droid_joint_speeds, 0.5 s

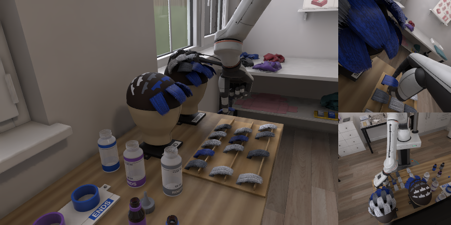R joints 16 41 100 -69 40 98, 644 -259 89, 0 5 -100, 25 -97 -5, 16, tips 21 40 176, 22 93 178, 10 61 98, -14 57 87, -30 56 79. Torso joints 541. Base. Camera 189 511 449, 66 -64 -39, -71 -70 -4

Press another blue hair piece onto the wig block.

[-0.03, -0.35, -0.01, 1.00, 0.21, -0.97, 0.99, 0.000, 0.005, -0.002, 0.000, -0.002, -0.001, 0.000, 0.003, -0.010, 0.001, 0.003, -0.010, -0.003, 0.004, -0.009, 0.000, 0.000, 0.000, 0.000]
